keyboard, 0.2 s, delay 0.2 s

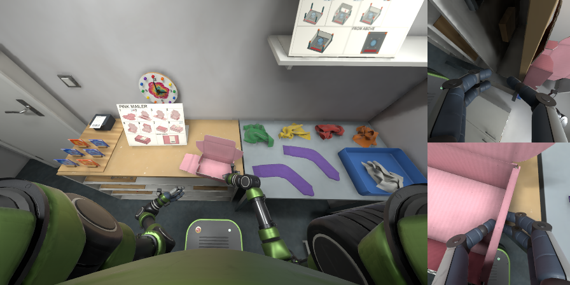R 109 866 333, 2 84 55, 99 -9 10, 9, tips 0 -13 143, 12 17 146, -12 10 145. L -204 924 245, 72 44 53, 29 -89 34, 26, tips 0 23 145, 12 -21 147, -12 -21 146. Base. Camera 1686, 0 83 55, 100 0 0

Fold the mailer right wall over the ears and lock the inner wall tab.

R> x9 thumb 0 -3 2 index 0 3 2 middle 0 -1 1
